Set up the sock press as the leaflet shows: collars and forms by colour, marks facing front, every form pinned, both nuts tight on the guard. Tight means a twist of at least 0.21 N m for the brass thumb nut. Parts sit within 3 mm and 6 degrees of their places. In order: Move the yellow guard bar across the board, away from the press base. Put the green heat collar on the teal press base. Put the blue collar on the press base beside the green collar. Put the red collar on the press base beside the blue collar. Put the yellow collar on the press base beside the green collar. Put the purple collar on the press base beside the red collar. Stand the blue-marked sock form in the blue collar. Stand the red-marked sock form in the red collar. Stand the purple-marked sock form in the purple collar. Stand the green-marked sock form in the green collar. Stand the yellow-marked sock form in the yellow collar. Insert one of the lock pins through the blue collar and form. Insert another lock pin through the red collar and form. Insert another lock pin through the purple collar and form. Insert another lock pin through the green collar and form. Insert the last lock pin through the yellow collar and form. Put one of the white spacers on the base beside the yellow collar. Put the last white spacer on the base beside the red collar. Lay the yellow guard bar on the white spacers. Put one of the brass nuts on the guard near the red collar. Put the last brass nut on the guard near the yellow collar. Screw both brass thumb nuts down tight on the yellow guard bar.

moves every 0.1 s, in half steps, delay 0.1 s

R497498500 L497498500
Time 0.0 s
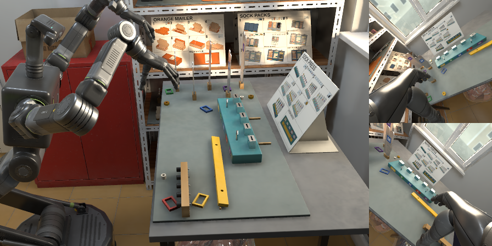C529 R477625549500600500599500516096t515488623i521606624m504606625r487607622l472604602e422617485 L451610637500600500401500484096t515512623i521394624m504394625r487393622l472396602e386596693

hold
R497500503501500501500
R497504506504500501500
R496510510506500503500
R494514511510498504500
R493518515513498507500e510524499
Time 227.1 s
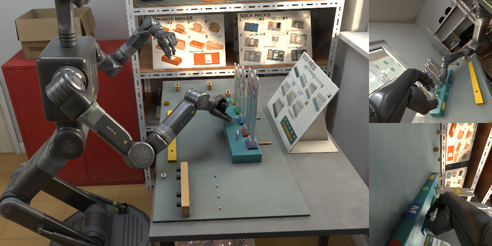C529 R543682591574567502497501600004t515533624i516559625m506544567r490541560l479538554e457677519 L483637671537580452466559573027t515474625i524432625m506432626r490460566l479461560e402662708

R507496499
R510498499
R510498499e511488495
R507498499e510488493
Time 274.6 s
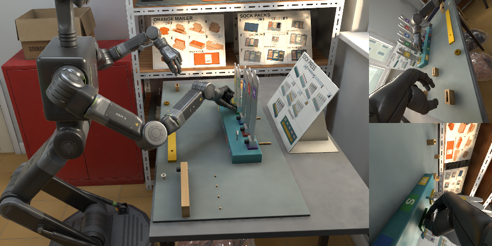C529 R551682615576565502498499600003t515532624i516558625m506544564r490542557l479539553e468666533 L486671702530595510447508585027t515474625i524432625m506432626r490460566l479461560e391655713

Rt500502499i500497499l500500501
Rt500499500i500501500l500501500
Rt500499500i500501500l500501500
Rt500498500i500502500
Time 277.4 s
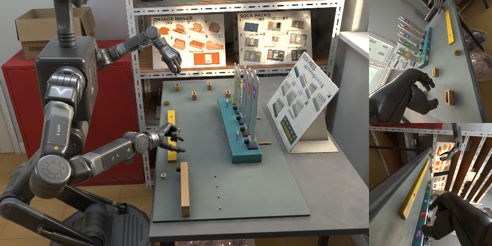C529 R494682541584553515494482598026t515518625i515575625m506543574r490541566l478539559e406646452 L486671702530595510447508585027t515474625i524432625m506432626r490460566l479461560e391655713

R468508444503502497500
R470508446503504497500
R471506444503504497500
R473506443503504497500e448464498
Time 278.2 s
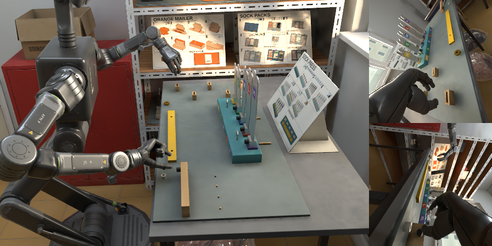C529 R482685520586549515497477597026t515518625i515575625m506543574r490541566l478539559e387630449 L486671702530595510447508585027t515474625i524432625m506432626r490460566l479461560e391655713

R517526469e494532508
R534524489
R528514498
R511504500
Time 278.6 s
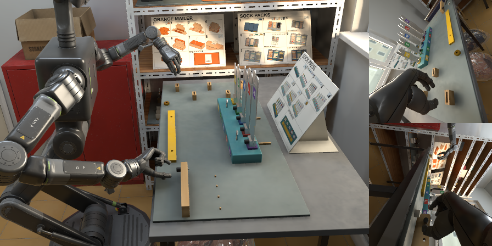C529 R483688513587548514498476597026t515518625i515575625m506543574r490541566l478539559e382635452 L485671702530595510447508585027t515474625i524432625m506432626r490460566l479461560e391655713

hold
hold
hold
hold
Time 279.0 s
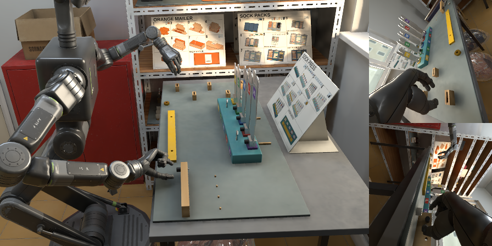C529 R484689513586548514498476597026t515518625i515575625m506543574r490541566l478539559e383635451 L486671702530595510447508585027t515474625i524432625m506432626r490460566l479461560e391655713

R504502501
R506502503
hold
hold
hold
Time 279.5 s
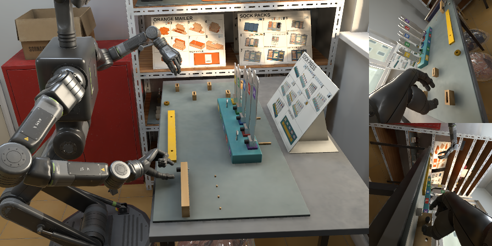C529 R485689514587548514498476597026t515518625i515575625m506543574r490541566l478539559e384636451 L486671702530595510447508585027t515474625i524432625m506432626r490460566l479461560e391655713

R508500500t500504500i500497500
R517500500t500509500i500491500
R524500502t500512499i500488500
R525498500t500512499i500488500
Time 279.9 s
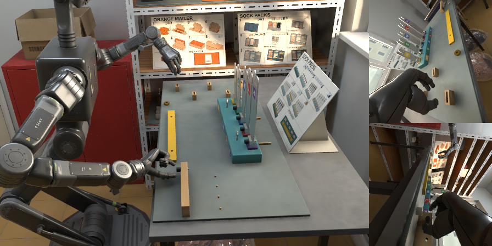C529 R487689514586548514498476597018t515524625i515570625m506543574r490541566l478539559e385636451 L486671702530595510447508585027t515474625i524432625m506432626r490460566l479461560e391655713

R520498500t501509500i501491500
R514498500t501504499i501496499r500500499
R508500500t500498500i500498500r500499500
Rt500502499i500496499
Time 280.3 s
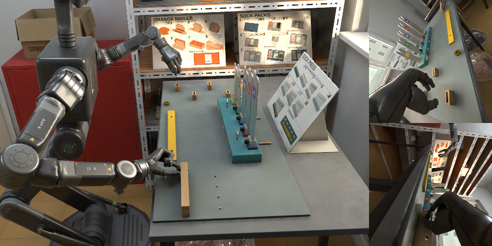C529 R490689514586548514498476597004t515533624i516561625m506543574r490540565l478539559e389637450 L486671702530595510447508585027t515474625i524432625m506432626r490460566l479461560e391655713

Rt500507498i501492498m500500498r500500498l501501498
Rt501511497i502489496m500500497r500500497
Rm500500497r500500497l501501497
Rm500500497r500500497
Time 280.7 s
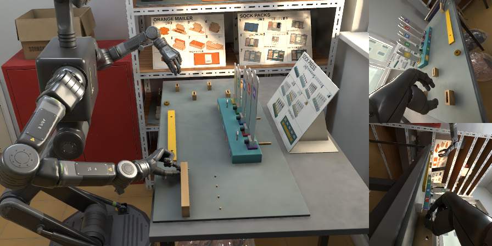C529 R490689514586548514498476597003t515533624i516559625m506544572r490540564l479540558e389637450 L486671702530595510447508585027t515474625i524432625m506432626r490460566l479461560e391655713

Rm500500497r500500497l500500498
Rt501510497m500500497r500500497l500500498
Rm500500497r500500497l500500498
hold
Rm500500497r500501497l500501498
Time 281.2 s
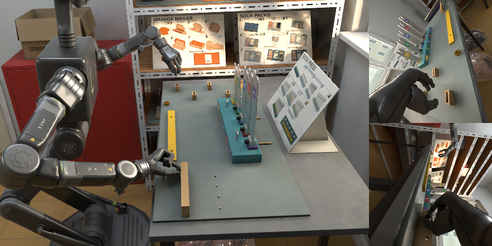C529 R490689514586548514498476597003t515533624i516559625m507544567r490540559l479540554e389637450 L486671702530595510447508585027t515474625i524432625m506432626r490460566l479461560e391655713

Rl501499500
hold
hold
hold
Rl501499501
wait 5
R477500500
R455500499
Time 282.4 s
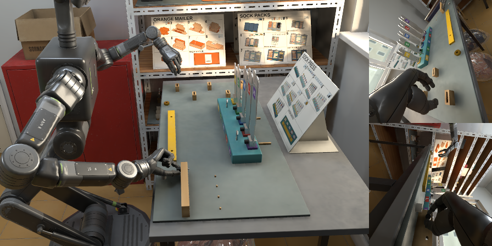C529 R490689514586548514498476597003t515533624i516559625m507544565r491541557l479538554e389637450 L486671702530595510447508585027t515474625i524432625m506432626r490460566l479461560e391655713

R438500499
R439498503
R456494523496498504500
R478492549490496507500
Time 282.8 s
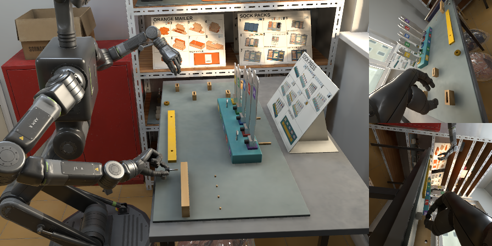C529 R480689514586548514498476597003t515533624i516559625m507544565r491541557l479538554e379635452 L486671702530595510447508585027t515474625i524432625m506432626r490460566l479461560e391655713

R507490571490496507500
R526490578493496507500
R533490580496496507500
R530492571494496506500
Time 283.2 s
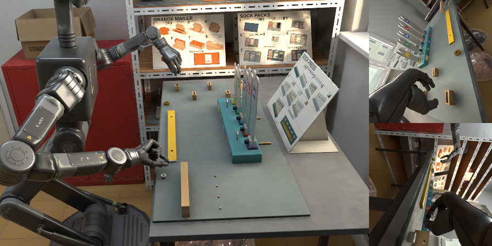C529 R480687527584553513496481598003t515533624i516559625m507544565r491541557l479538554e386634450 L486671702530595510447508585027t515474625i524432625m506432626r490460566l479461560e391655713

R526494561
R523494553497498503500
R523494550499498501500
R525494548499498501500e555532511
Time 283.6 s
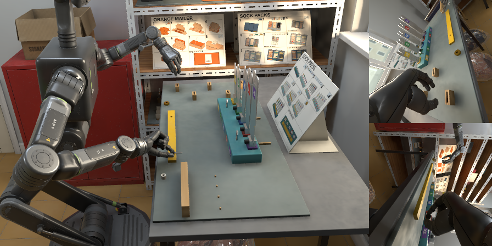C529 R485687538583555513496484599003t515533624i516559625m507544565r491541557l479538554e402637449 L486671702530595510447508585027t515474625i524432625m506432626r490460566l479461560e391655713

R526494553499498501500e551548521
R527494563497498500500e556558526
R530492568497498500500e563564536
R533492574497498500500e566570545
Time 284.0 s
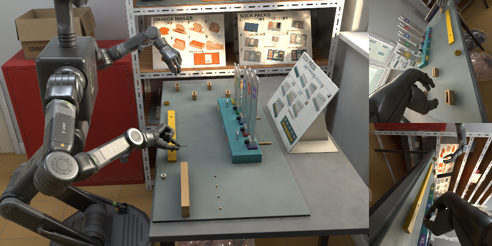C529 R490686549582555512495486599003t515533624i516559625m507544565r491541557l479538554e412645453 L486671702530595510447508585027t515474625i524432625m506432626r490460566l479461560e391655713

R541492591497498500500e578588566
R551490612494498500500e595600595
R556490627493498498500e603600617
R558488631494500497500e600582629
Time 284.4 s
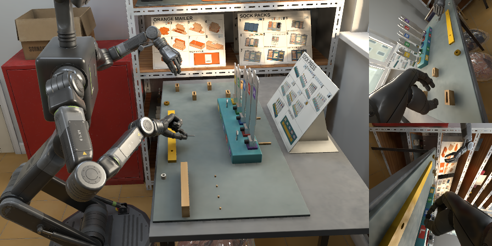C529 R498684567582556511494489599003t515533624i516559625m507544565r491541557l479538554e427661465 L486671702530595510447508585027t515474625i524432625m506432626r490460566l479461560e391655713

R558492628494500497500e591566634
R560490628496502496500e584548638
R562490627496502496500e576532638
R562490627496502496500
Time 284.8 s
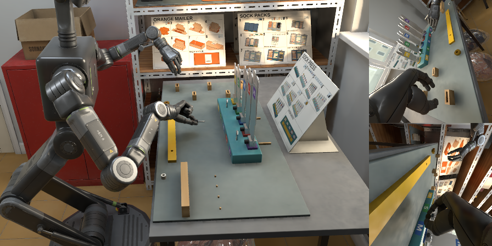C529 R509683592584554508494493600003t515533624i516559625m507544565r491541557l479538554e445675490 L486671702530595510447508585027t515474625i524432625m506432626r490460566l479461560e391655713

R563492623496502496500
R568494621494502494500
R570496621496502496500
R573496618496502496500
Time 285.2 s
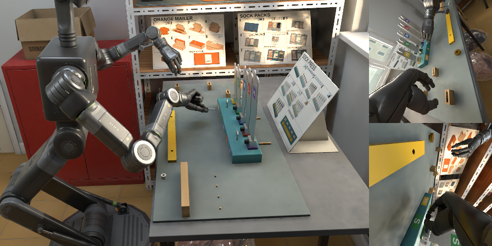C529 R522682616585552505495498600003t515533624i516559625m507544565r491541557l479538554e458676516 L486671702530595510447508585027t515474625i524432625m506432626r490460566l479461560e391655713

R573496607499502496500
R571498593499502496500e532452602
R566502559e533446566
R556506526e533448532
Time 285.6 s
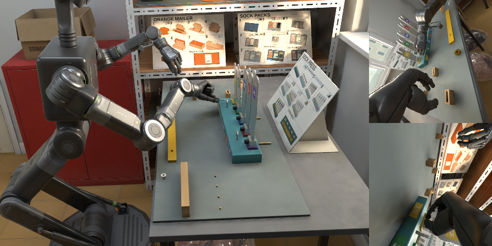C529 R535681637586550503496500600003t515533624i516559625m507544565r491541557l479538554e465669539 L486671702530595510447508585027t515474625i524432625m506432626r490460566l479461560e391655713

R540506501
hold
hold
hold
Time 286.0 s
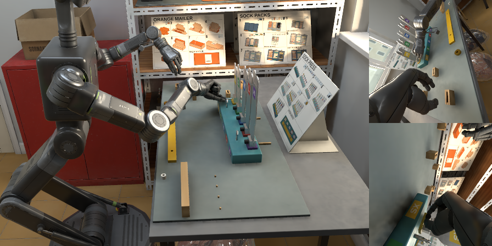C529 R542682638587550503497500600003t515533624i516559625m507544565r491541557l479538554e469662543 L486671702530595510447508585027t515474625i524432625m506432626r490460566l479461560e391655713

R500498497
hold
R501496496500500503500e508488500
R501496496e513482499
R504496496e514480497
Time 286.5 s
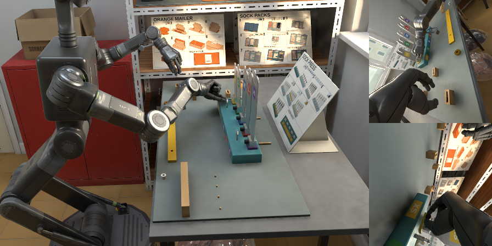C529 R542682638586550503496500600003t515533624i516559625m507544565r491541557l479538554e470662542 L486671702530595510447508585027t515474625i524432625m506432626r490460566l479461560e391655713

R506498497e510484502
R510496499
R510496499
hold
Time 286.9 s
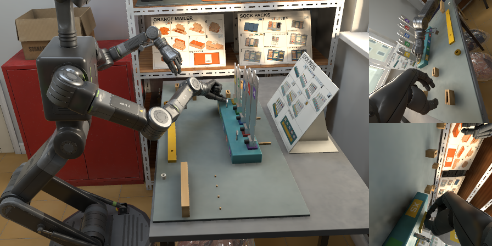C529 R543682638586551503497500600003t515533624i516559625m507544565r491541557l479538554e472658542 L486671702530595510447508585027t515474625i524432625m506432626r490460566l479461560e391655713

R504498496
hold
hold
R500498497
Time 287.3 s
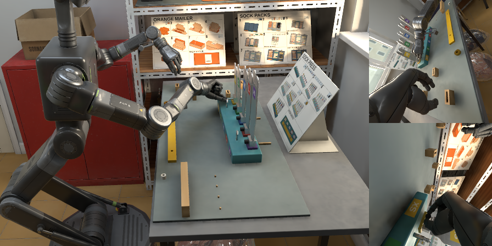C529 R543682638586551503496500600003t516533624i516559625m507544565r491541557l479538554e472658542 L486671702530595510447508585027t515474625i524432625m506432626r490460566l479461560e391655713

R496498499
hold
R496498499
hold
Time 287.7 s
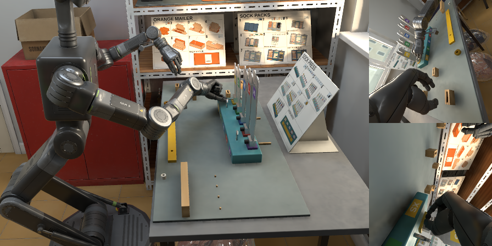C529 R543682638586551503497500600003t515533624i516559625m507544565r491541557l479538554e472658542 L486671702530595510447508585027t515474625i524432625m506432626r490460566l479461560e391655713

hold
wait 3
R496496496
hold
hold
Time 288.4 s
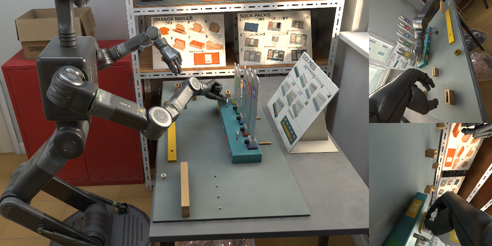C529 R543682638586551503496500600003t515533624i516559625m507544565r491541557l479538554e472658542 L486671702530595510447508585027t515474625i524432625m506432626r490460566l479461560e391655713

hold
hold
R496496499
R496496499501498501500
R494498497
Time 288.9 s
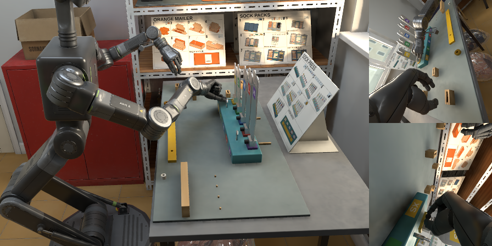C529 R542682638586551503496500600003t515533624i516559625m507544565r491541557l479538554e472659541 L486671702530595510447508585027t515474625i524432625m506432626r490460566l479461560e391655713

R497498497
R496498499500500500500
hold
hold
hold
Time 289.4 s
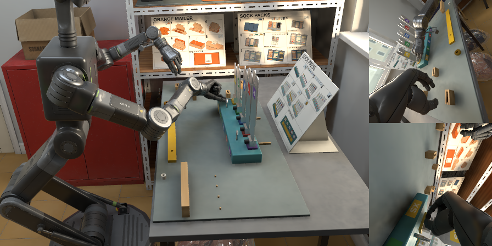C529 R542682638585552504496499600003t515533624i516559625m507544565r491541557l479538554e472659541 L486671702530595510447508585027t515474625i524432625m506432626r490460566l479461560e391655713

R499496499
R500494500
R503494500500502500500
R504494499
R507496499
R509496497
